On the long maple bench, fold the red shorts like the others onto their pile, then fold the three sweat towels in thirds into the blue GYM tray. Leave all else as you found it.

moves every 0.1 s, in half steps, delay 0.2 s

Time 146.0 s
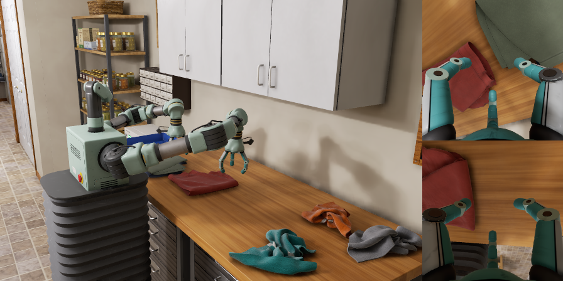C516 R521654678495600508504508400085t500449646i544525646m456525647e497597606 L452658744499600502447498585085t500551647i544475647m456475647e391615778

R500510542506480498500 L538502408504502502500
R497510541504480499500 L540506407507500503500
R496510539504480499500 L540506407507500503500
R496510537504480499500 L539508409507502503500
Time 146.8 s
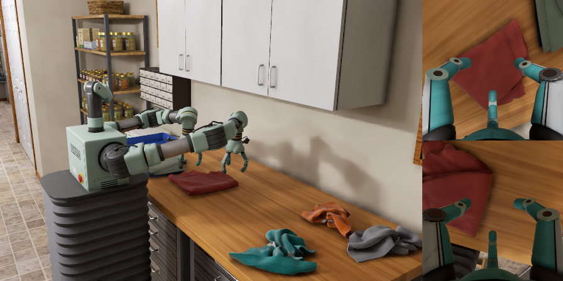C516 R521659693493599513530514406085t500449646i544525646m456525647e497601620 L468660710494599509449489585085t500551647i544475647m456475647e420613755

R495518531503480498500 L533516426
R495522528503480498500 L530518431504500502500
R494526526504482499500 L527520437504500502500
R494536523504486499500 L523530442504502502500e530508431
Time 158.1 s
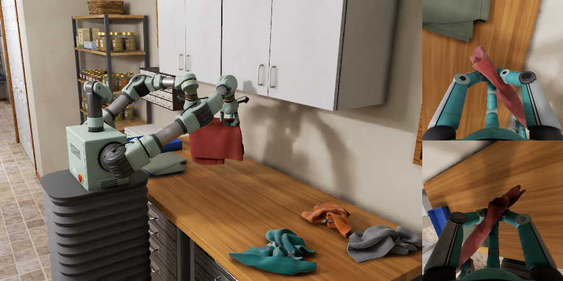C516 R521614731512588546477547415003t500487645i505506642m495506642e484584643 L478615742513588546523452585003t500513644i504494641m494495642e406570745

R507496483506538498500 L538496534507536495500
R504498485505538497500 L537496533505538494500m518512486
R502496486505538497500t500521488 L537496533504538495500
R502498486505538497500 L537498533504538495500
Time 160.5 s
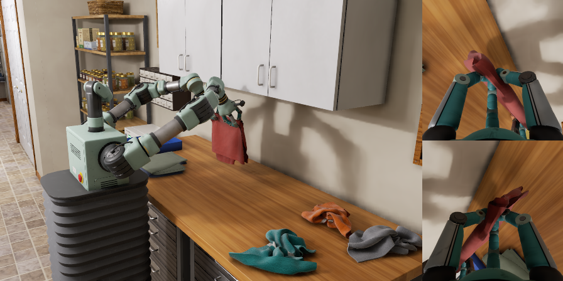C516 R527614723548582532432557455003t500487645i506506642m495506642e484578636 L502614760548582532568442545003t500513644i503494641m493495642e406582756

hold
hold
hold
hold
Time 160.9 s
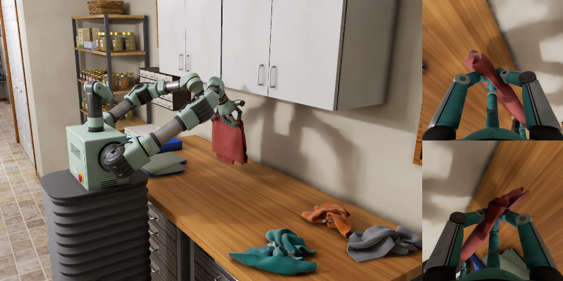C516 R527614723548582532432557455003t500487645i506506642m495506642e483578636 L502614760548582532568442545003t500513644i503494641m493495642e406582756

hold
B500503500
B499510500
B497520500
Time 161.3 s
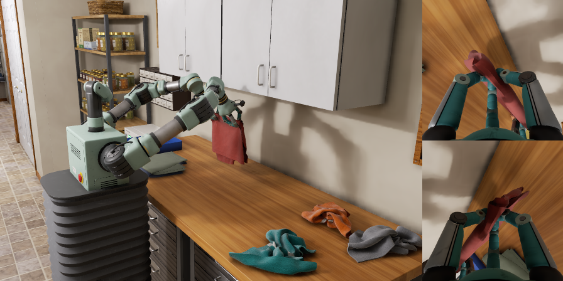C516 R527614723548582532432557455003t500487645i506506642m495506642e484578636 L502614760548582532568442545003t500513644i503494641m493495642e406582756

B495530500
R485494510497500500500 B494539500
L487496506 B493547500
B492554500
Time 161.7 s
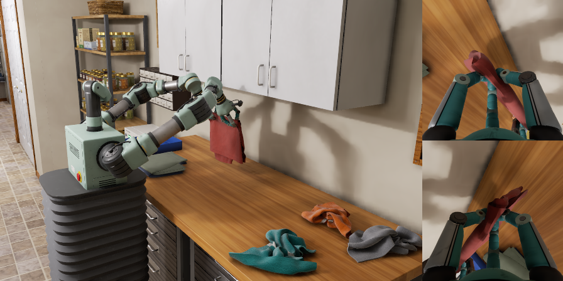C516 R525614726547582532431557455003t500487645i506506642m495506642e478578642 L500614763548582532569442545003t500513644i503494641m493495642e401582762

B491558499
B491561499
B491563500
B491564500
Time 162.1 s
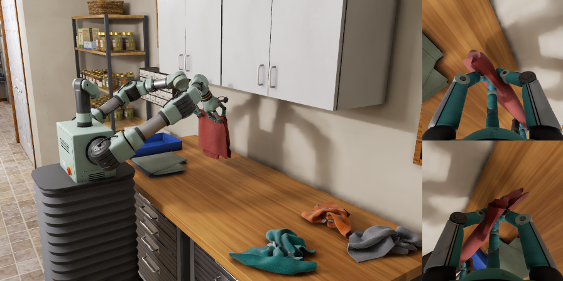C516 R509614743547582531431557454003t500487645i506506642m495506642e463578659 L484614781548582532568442545003t500513644i503494641m493495642e386582779

B491562500
B491559500
B492554500
B493548499
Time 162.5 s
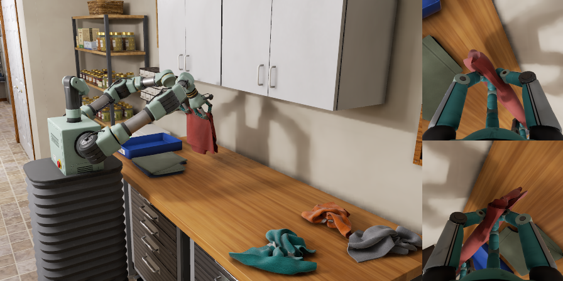C516 R489614766548582531431557455003t500487645i506506642m495506642e444578679 L464614803548582532568442545003t500513644i503494641m493495642e368582799

L501496492 B494540499
B495531500
B497522500
B498512500
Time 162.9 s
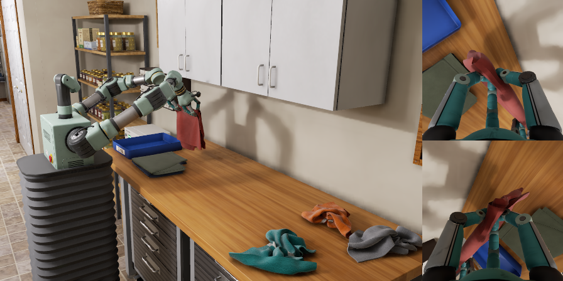C516 R474614783548582531431557455003t500487645i506506642m495506642e430578695 L449614820549582531568442545003t500513644i503494641m493495642e354582815

hold
hold
hold
hold
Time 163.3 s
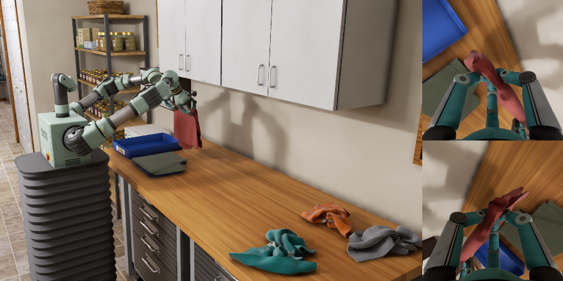C516 R470614787548582531431557455003t500487645i506506642m495506642e426578700 L445614824548582531568442545003t500513644i503494641m493495642e350582819

hold
hold
hold
hold
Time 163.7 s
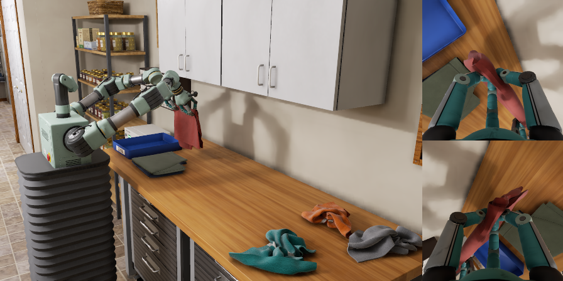C516 R471614786547582531431557455003t500487645i506506642m495506642e426578700 L446614823548582532568442545003t500513644i503494641m493495642e349582820

hold
hold
hold
hold
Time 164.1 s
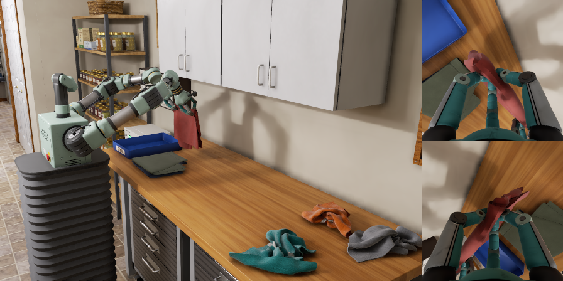C516 R470614786548582531431557455003t500487645i506506642m495506642e426578700 L445614824548582532568442545003t500513644i503494641m493495642e349582820

hold
R496508498 L494508499
R495522496 L493522497
R492540496 L493538497
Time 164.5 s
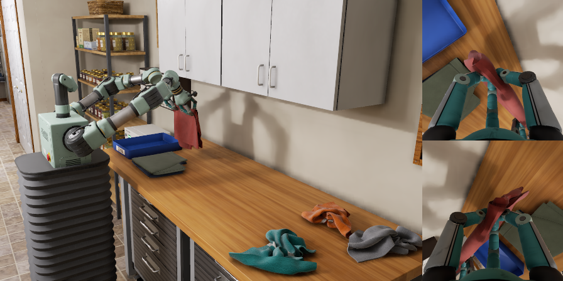C516 R470614786548582531431557455003t500487645i506506642m495506642e426578700 L445614824548582532568442545003t500513644i503494641m493495642e349582820

R489550495 L491546497
R488552494502500499500 L487548495
R484548491 L483548493
R476544487 L476542487
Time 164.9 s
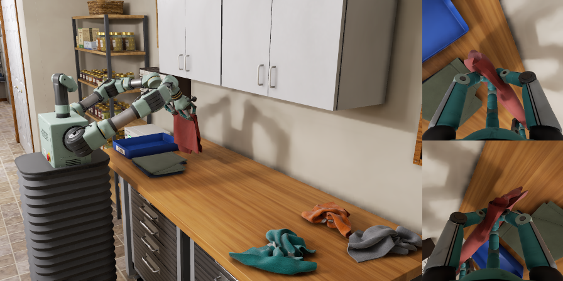C516 R469621786548582531431557455003t500487645i506506642m495506642e428581698 L445621824548582532568442545003t500513644i503494641m493495642e349585822

R470538482500500497500 L470538485502500499500
R461534476502500496500 L462534477
R458532471 L457532474500500497500
R454530469502500499500 L454530469500500497500
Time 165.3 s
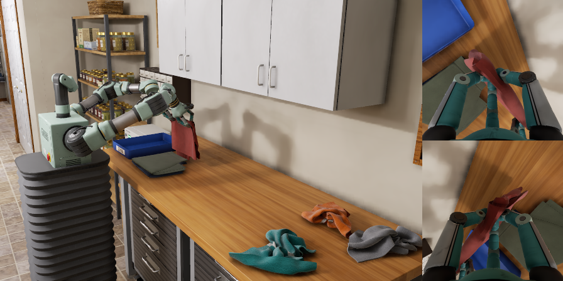C516 R465631784549581532432558455003t500487645i506506642m495506642e431584695 L440631821549581532568442544003t500513644i503494641m493495642e346589827

R456530468502500499500 L454530469500500497500
R456532472 L455532470503500498500
R459536473500500497500 L457536474
R461538476500500497500 L461538476502500499500
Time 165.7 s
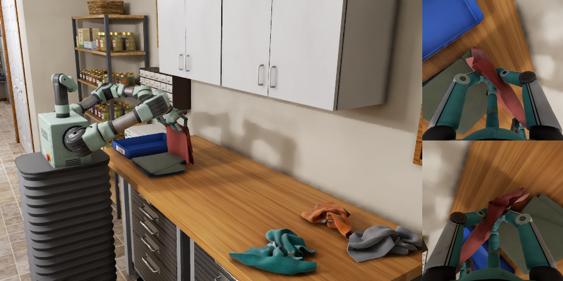C516 R457637778550580533433560456003t500487645i506505642m495506642e433585689 L432637816550580533567440544003t500513644i503494641m493495642e342591831

R463538475502500496500 L464538476500500497500
R464538476 L464538476
R464538476503500498500 L464538476502500496500
R464540476 L462538477
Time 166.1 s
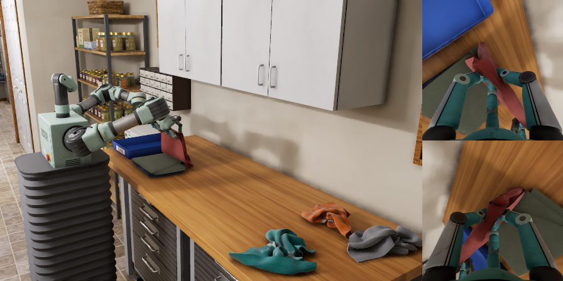C516 R450645774552579534434562457003t500487645i506505642m495506642e435587686 L426644811552579534566438543003t500513645i503494641m493495642e339594834

R464540476500500497500 L462540477503500498500
R464540476500500497500 L464538476
R464538476502500496500 L464538476502500496500
R463538475 L461538476
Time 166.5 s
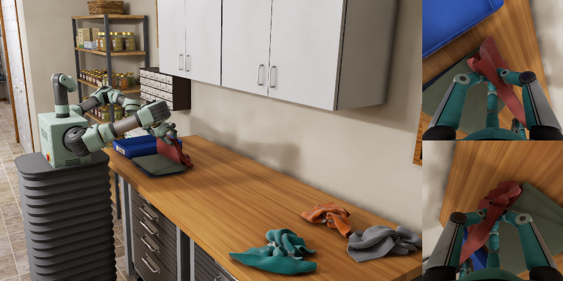C516 R445651770553577535435563457003t500487645i506505642m495506642e436590685 L420651808553577535565437542003t500513645i503494641m493495642e338597836

R460536474502500496500 L460538474502500496500
R461536476 L461536476
R461536476502500496500 L461536476502500496500
R461536476e501512516 L461534476502500496500
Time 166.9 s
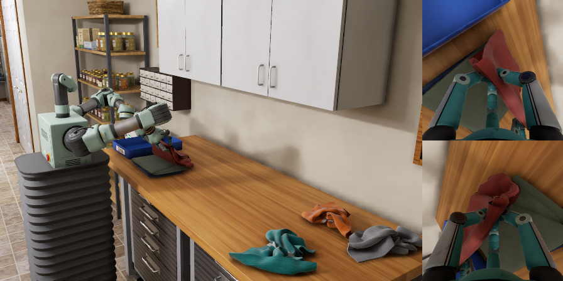C516 R437660765555575536437566458003t500487645i506505642m495506642e437593685 L412660803555575536563434541003t500513645i503494641m493495642e339600836

R461534476502500496500 L463534475502500496500
R468528478 L468526478
R473520482 L474520484502500499500
R485508489502500499500 L483510490t500480489
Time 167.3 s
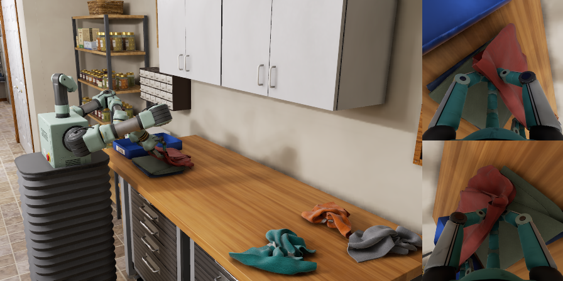C516 R430667761556574537439568459003t500487645i506505642m495506642e437595688 L406667798557574537561432541003t500513645i503494641m493495642e341603836

hold
hold
hold
R497498500 Lm519512486
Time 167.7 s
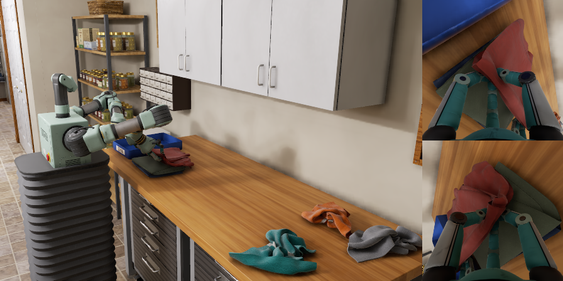C516 R428669759557573538439568460003t500487645i506505642m495506642e437596690 L403669797557573537561432540003t500513645i503494641m493495642e342604835

hold
hold
L500498500i484513487
hold
L497498500t500480488
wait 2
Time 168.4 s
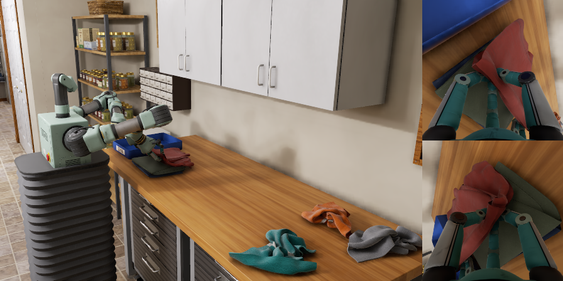C516 R428669759557573538439568460003t500487645i506505642m495506642e437596690 L404669797557573537561432540003t500513645i503494641m493495642e342604835

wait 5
R494500495 L494500495
R489504491 L489502491e505494494
R483510485498500501500 L483508485e510490490
R479512483 L479510483498498501500e510486490
R476512480498500501500 L476512480e514488488
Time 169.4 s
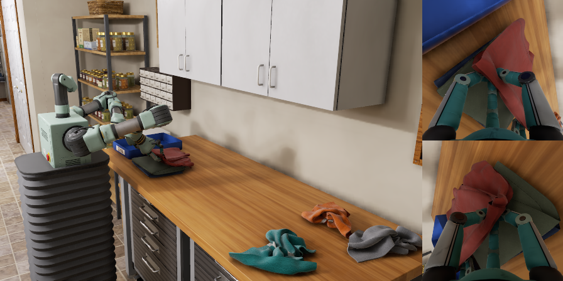C516 R427670759557573538439568460003t500487645i506505642m495506642e437596690 L403670796557573537561432540003t500513645i503494641m493495642e343604835

R475512478500500503500 L475512478500500503500e515490487
R476512480498502504500 L475512478500500503500e517488483
R476512480 L475512481e516488484
R480510485 L480510485498500501500e511490488
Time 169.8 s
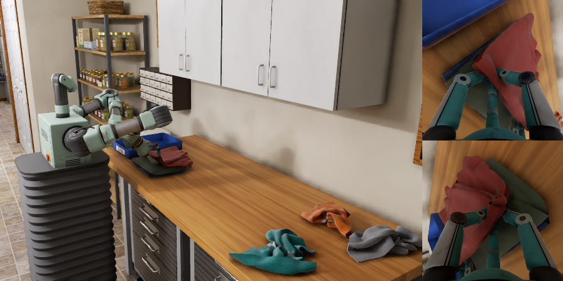C516 R424672756556574537439567459003t500487645i506505642m495506642e437597692 L400672794556574537561433541003t500513645i503494641m493495642e346601832

R484508487 L484508487498500501500e509494491
hold
hold
hold
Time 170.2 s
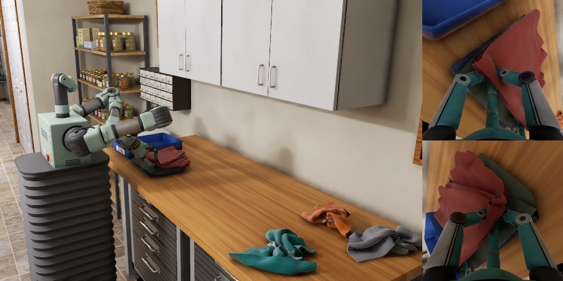C516 R420675753555575536437566459003t500487645i506505642m495506642e437598694 L396675790555575537562434541003t500513645i503494641m493495642e349599829

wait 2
Rt500517490i486490489m512489490 Lt500484491i489510490m515510489
Rt500503497i500498498m498497499 Lt500498497i503502499m501501498
Rt500490501i514506504m485505504 Lt500511501i516494504m487493503
Rt500486501i518508504m481507505 Lt500514501i520492505m483491504
Rt500486502i520509505m479508505 Lt500514502i521492506m481491505
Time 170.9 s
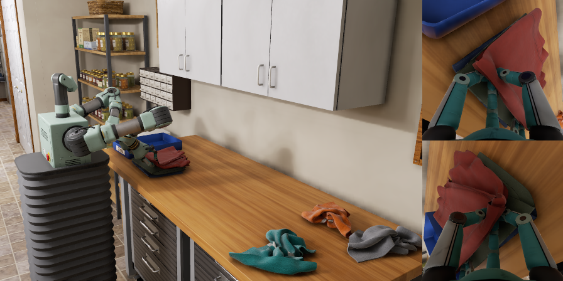C516 R420675752555575536437566459004t500486645i506506642m495506642e437599694 L395675790555575536563434542004t500514645i504494641m493495642e349598829

Rt500492501i512506503 Lt500508501i513495503
Rt500498500i504502501m496502501 Lt500502501i504499501m496498501
Rt500501500i499500500m501500500 L497498500t500499500m500501500
Lm502501500
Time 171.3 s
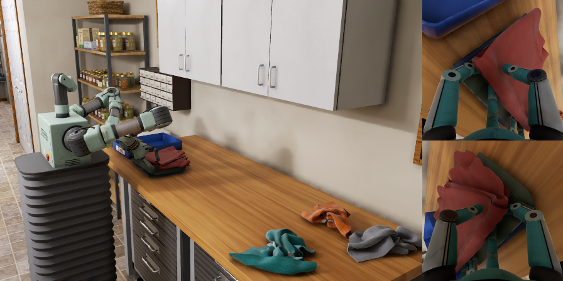C516 R420675752555575536437566459042t500471647i525514647m474514647e437599694 L395675790555575536563434542042t500529647i525486647m475485647e349598829

Rt500501500 Li499501500
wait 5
B499500500
B498500500
R496498498 B498500500
B498500500
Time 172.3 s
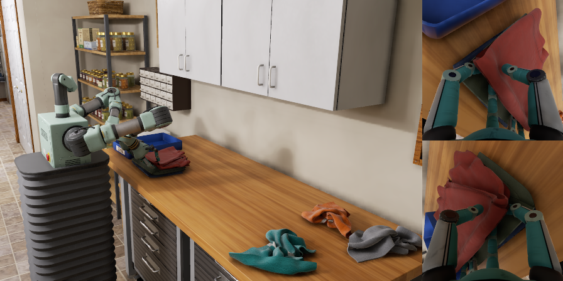C516 R420675752555575536437566459039t500472647i524514647m476514647e437599694 L395675790555575536563434542039t500528647i524486647m476486647e349599829

B497500500
B497500500
B497500500
B497500500
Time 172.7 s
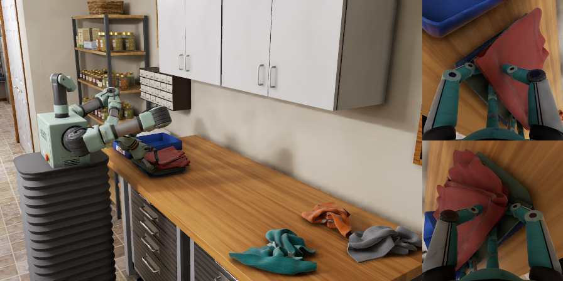C516 R419675752555575536437566459039t500472647i524514647m476514647e436599694 L394675789555575536563434542039t500528647i524486647m476486647e348598828

B496500500
B496500500
B495500500
B495500500
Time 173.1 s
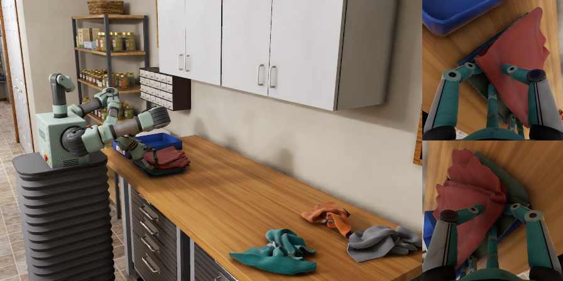C516 R418675751555575536437566459039t500472647i524514647m476514647e435599693 L393675789555575536563434542039t500528647i524486647m476486647e347598827

B495500500
B496500500
B495500500
B495500500
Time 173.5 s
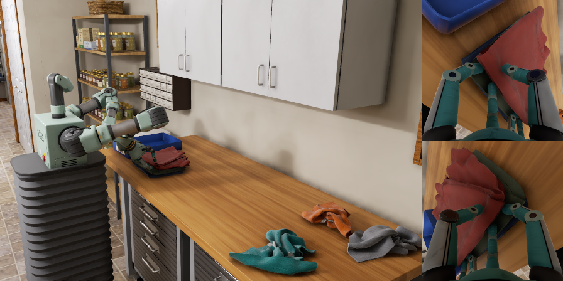C516 R416675750555575536437566459039t500472647i524514647m476514647e433599692 L391675787555575536563434542039t500528647i524487647m476486647e345598826

B495500500
B495500500
B494500500
B494500501
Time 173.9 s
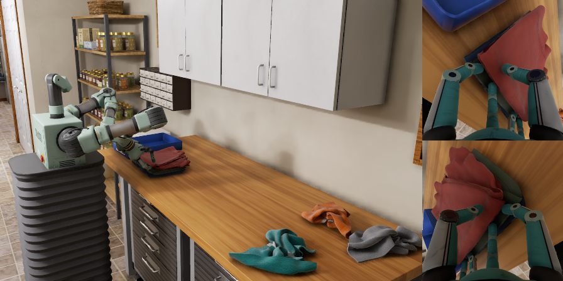C516 R414675748555575536437566459039t500472647i524514647m476514647e431599691 L389675786555575536563434542039t500528647i524487647m476486647e343599825

B494500501
B495500500
B495500499
B495500500
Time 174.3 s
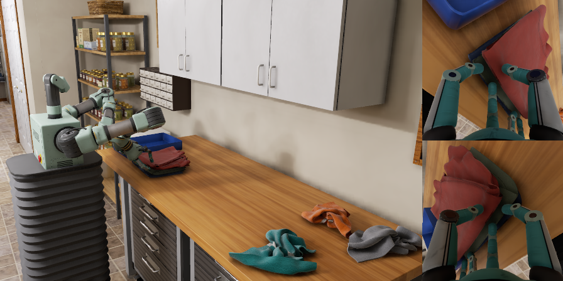C516 R412675747555575536437566459039t500472647i524514647m476514647e429599690 L387675785555575537562434542039t500528647i524487647m476486647e341598824

B495500500
B495500500
B495500500
B495500500
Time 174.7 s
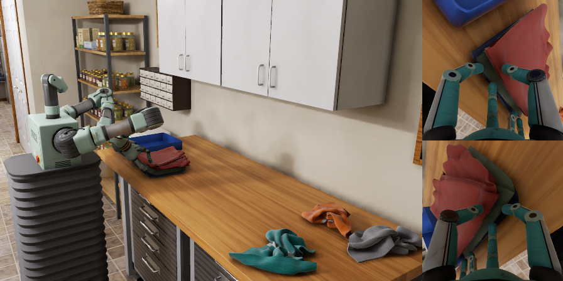C516 R410675746555575536437566459039t500472647i524514647m476514647e427599688 L385675784555575536563434542039t500528647i524487647m476486647e339599823

B495500500
B496500500
B496500500
B496500500
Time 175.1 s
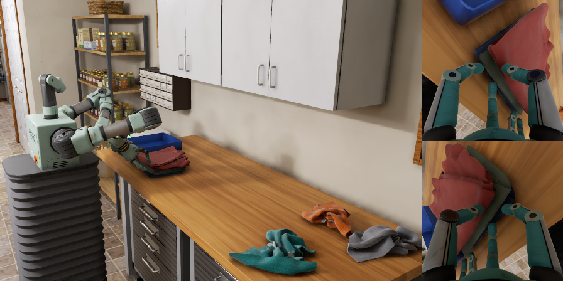C516 R408675745555575536437566459039t500472647i524514647m476514647e426599687 L383675783555575536563434542039t500528647i524487647m476486647e337598821

B497500500
B497500500
B497500500
B497500500
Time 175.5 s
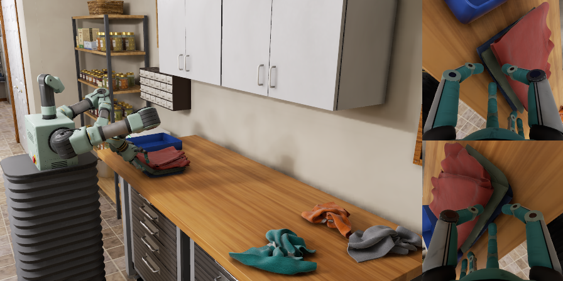C516 R407675744555575536437566459039t500472647i524514647m476514647e424599686 L382675782555575536563434542039t500528647i524487647m476486647e336599821

hold
B499500500
B499500500
hold
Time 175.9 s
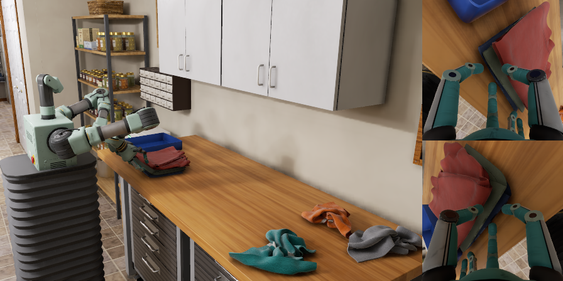C516 R406675743555575536437566459039t500472647i524514647m476514647e423599686 L381675781555575536563434542039t500528647i524487647m476486647e335599820

hold
B498500500
B491500501
B484500501
